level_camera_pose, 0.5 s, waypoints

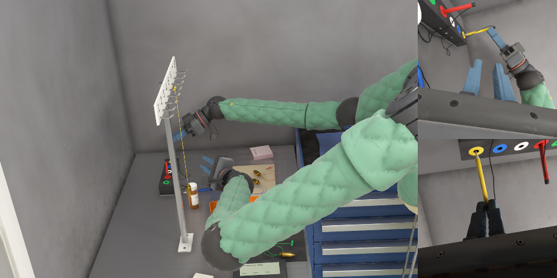R -232 926 1891, -87 44 -21, 23 -1 -97, 6. L -108 943 1723, -54 0 84, 38 -89 24, 20. Base. Camera 1055, -4 44 90, 99 10 0
R442731723413544479523499403006 L473736681446500584538411524020 B500500500

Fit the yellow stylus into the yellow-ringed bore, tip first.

R442734723413544479523500403000
